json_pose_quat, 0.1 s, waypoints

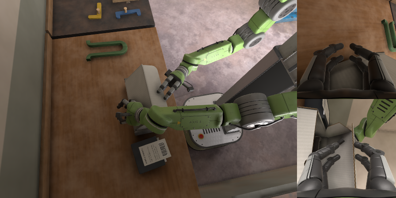R 533 21 149, 74 66 15, -19 -1 98, 35, tips 18 -25 147, 18 26 147, -18 31 147, -18 -26 147. L 699 26 72, 47 -46 -75, -23 -89 40, 13, tips 19 15 147, 18 -15 146, -18 -15 146, -18 16 146. Base. Camera 658 279 803, -10 -36 -93, -98 19 3
{"right": {"position": [0.533, 0.021, 0.149], "rotation": [0.352, 0.230, 0.611, 0.671], "gripper": 0.035, "thumb": [0.018, -0.025, 0.147], "index": [0.018, 0.026, 0.147], "middle": [-0.018, 0.031, 0.147], "ring": [-0.018, -0.026, 0.147]}, "left": {"position": [0.699, 0.026, 0.072], "rotation": [0.229, 0.935, -0.060, 0.265], "gripper": 0.013, "thumb": [0.019, 0.015, 0.147], "index": [0.018, -0.015, 0.146], "middle": [-0.018, -0.015, 0.146], "ring": [-0.018, 0.016, 0.146]}, "base": [0.000, 0.000, 0.000]}

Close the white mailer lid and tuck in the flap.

{"right": {"position": [0.532, 0.022, 0.142], "rotation": [0.277, 0.304, 0.650, 0.639], "gripper": 0.034, "index": [0.018, 0.025, 0.147], "middle": [-0.018, 0.026, 0.146]}, "left": {"position": [0.698, 0.026, 0.072], "rotation": [0.229, 0.930, -0.062, 0.282], "gripper": 0.014, "thumb": [0.019, 0.015, 0.146], "ring": [-0.018, 0.015, 0.146]}}
